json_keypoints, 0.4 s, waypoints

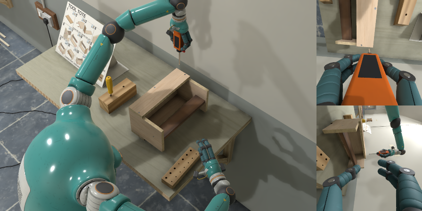R 504 -94 217, -2 100 1, 0 -1 100, 40, tips 0 -29 146, 12 28 147, -12 28 146. L 582 381 345, 2 2 -100, -52 86 0, 35, tips 0 26 144, 12 -26 146, -12 -26 146. Base. Camera 75 -986 1605, 18 63 -76, 95 -31 -3
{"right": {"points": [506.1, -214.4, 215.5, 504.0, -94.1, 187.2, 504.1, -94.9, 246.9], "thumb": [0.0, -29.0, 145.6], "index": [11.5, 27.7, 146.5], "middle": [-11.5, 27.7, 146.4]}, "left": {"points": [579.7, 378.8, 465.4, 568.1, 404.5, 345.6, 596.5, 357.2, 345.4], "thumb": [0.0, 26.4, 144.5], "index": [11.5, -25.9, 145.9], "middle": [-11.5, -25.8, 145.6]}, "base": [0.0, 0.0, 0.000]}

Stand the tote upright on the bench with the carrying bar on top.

{"right": {"points": [506.2, -210.5, 217.5, 503.6, -90.4, 188.3, 503.3, -90.7, 248.2], "thumb": [0.0, -28.8, 145.5], "index": [11.5, 28.7, 146.4], "middle": [-11.5, 27.8, 146.3]}, "left": {"points": [578.5, 385.3, 464.7, 571.2, 402.5, 344.5, 591.8, 368.4, 345.0], "thumb": [0.0, -9.8, 127.3], "index": [11.5, 3.2, 134.8], "middle": [-11.5, 4.2, 133.8]}, "base": [-6.5, 48.8, 0.162]}
